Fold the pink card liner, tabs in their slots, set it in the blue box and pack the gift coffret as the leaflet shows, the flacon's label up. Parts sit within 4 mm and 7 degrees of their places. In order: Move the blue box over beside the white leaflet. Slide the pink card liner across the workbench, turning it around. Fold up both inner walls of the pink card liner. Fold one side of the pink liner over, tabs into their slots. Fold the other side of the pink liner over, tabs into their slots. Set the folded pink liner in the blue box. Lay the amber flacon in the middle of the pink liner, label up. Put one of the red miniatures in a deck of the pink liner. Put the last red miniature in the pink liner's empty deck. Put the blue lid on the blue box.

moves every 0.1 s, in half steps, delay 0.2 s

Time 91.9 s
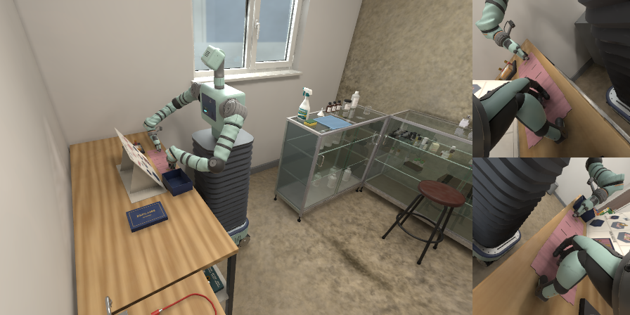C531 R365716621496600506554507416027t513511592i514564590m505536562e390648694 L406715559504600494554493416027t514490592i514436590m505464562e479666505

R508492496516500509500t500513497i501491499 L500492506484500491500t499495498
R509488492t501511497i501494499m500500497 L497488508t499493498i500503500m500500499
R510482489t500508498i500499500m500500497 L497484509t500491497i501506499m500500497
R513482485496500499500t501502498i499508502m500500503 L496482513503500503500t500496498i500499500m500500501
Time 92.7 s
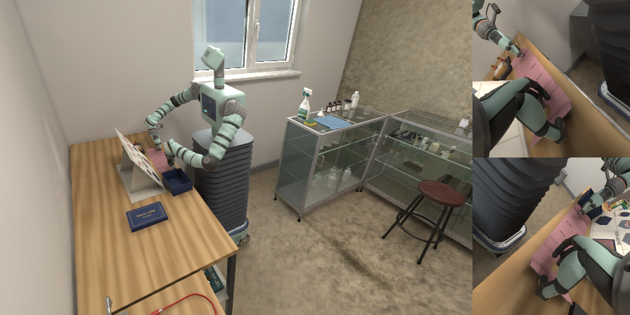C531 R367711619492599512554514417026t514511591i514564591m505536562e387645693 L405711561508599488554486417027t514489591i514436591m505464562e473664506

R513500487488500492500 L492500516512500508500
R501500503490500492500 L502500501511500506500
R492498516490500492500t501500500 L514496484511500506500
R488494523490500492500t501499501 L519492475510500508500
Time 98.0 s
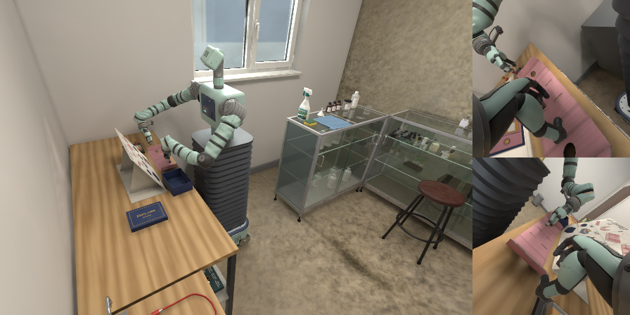C531 R356699613509599486554483417028t513512590i513568591m505536562e384643690 L395709576502600497554496416028t513489590i513432591m505464562e466666516

hold
hold
R503498499 L503498499
R503498499
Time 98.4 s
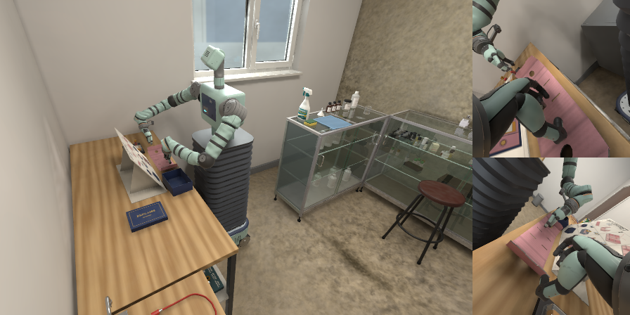C531 R356699613509599486554484417028t513512590i513568591m505536562e384643690 L395710576502600497554497416028t513489590i513432591m505464562e466666516

R503498499
hold
hold
hold
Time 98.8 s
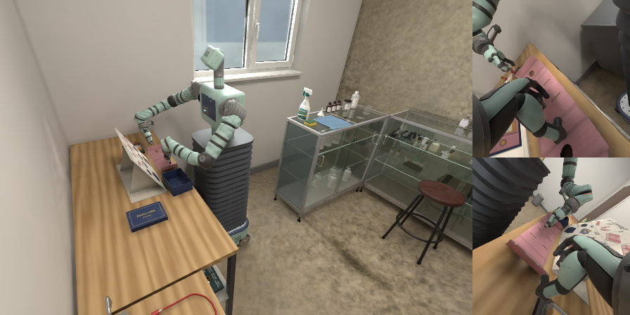C531 R356699613509599486554484417028t513512590i513568591m505536562e384644689 L395710575502600497554497416028t513489590i513432591m505464562e466666516

Rt500498503i500503504m500500504
Rt503493510i501509511m499501518
Rt500486513i502517513m498519536
Rt499481510i504517508m498546538
Rt499486504i504510502m499546525
Rt499492500i503504500m500535509
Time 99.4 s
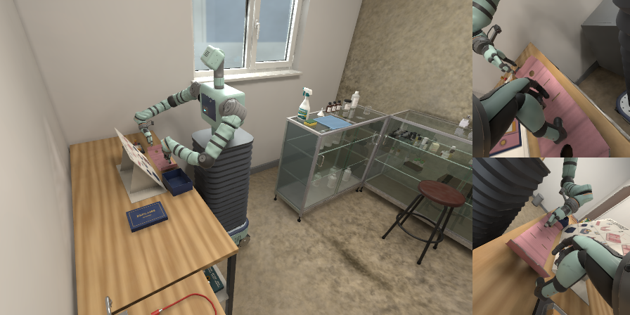C531 R356699613509599486554484417049t514502602i514582604m504543589e384644689 L395710575502600497554497416028t513489590i513432591m505464562e466666516

Rt500497499m500518500
hold
R503498499t500504501i500498501m500499499 L504498499
R508508494491500501500i500495501 L508508501500498500500
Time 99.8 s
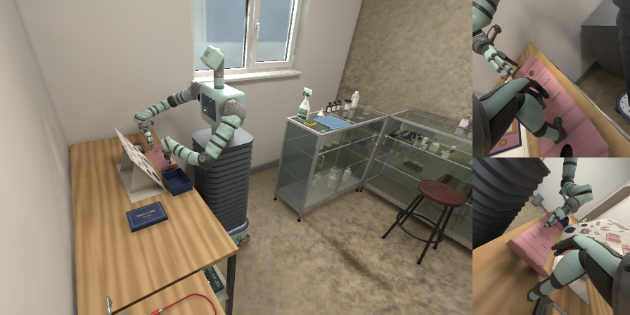C531 R356699613509599486554484417081t513490604i517589604m503587606e384644689 L395710575502600497554497416028t513489590i513432591m505464562e466666516

R516520489482498504500m500495500 L510518501500496500500
R522528484473496506500t500509501i500496501m500499500 L508520501
R524532478467496504500t500501500i501500500m500499500 L506518500
R528524471466496499500 L504514499
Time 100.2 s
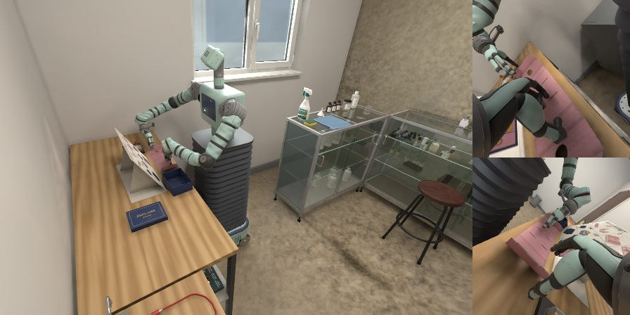C531 R357703611507597477555477420077t513494604i517583606m503584605e388650690 L396713576502600497556497417028t513489590i513432591m505464562e468668517

R531510464466494493500 L503510499
R528502465471494492500 L501506498
R525498470477496492500 L503506499
R521498475487498494500 L503506497i500499502
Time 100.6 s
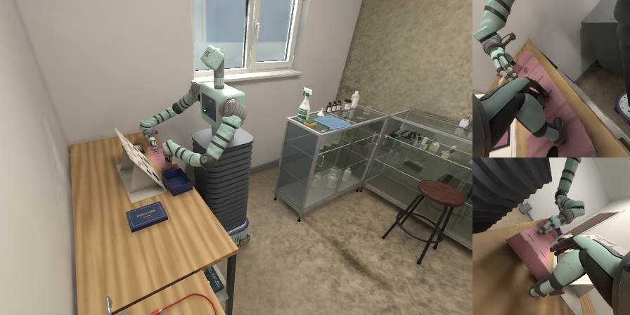C531 R363707604511588453557456430076t513495604i518584606m503584605e394659686 L397716576502600498556497417028t513489590i513433590m505464562e469669518

R515498480
R514492484
R510488489 Li499498503
R508482490t500502501
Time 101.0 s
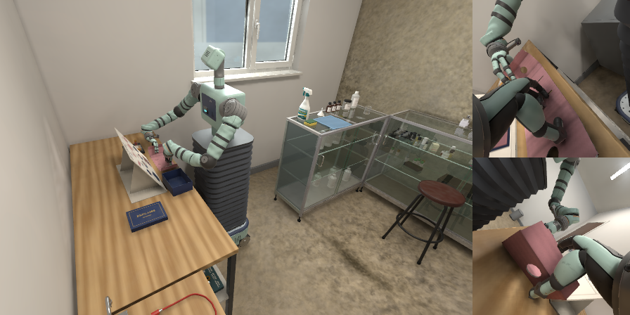C531 R367707599514583447556449435077t512494604i518584606m503584605e395662684 L397716576501600498556497417028t513489590i513433590m505464562e469669518

R508478488
R511476485t500504501
R514478484t500505501 Li499497503
R515482480
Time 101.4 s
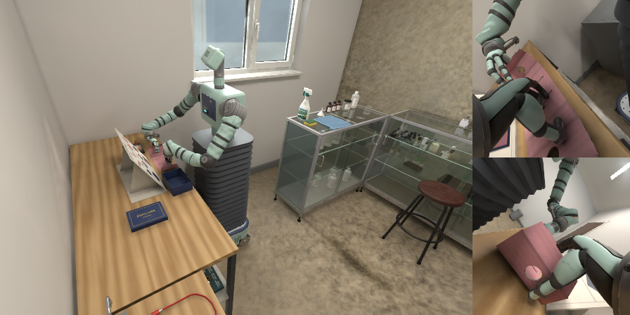C531 R369703596514583447556449435079t512492604i518584606m503584605e395661684 L397716576501600498556498417028t513489590i513434590m505464562e469669518

R515486482t501505501 Li499496504
R503494499t501505501
R490502518
R484514524 Li499496503
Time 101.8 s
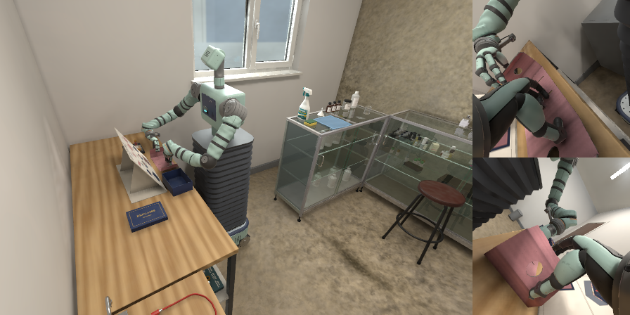C531 R371700593514584447556449435077t512495604i518584606m503584605e394661684 L397715576501600498556498417028t513489590i513433591m505464562e469669518

R484522522
R494524511
R504522495t500499500 Li499495503
R511512485t500497500
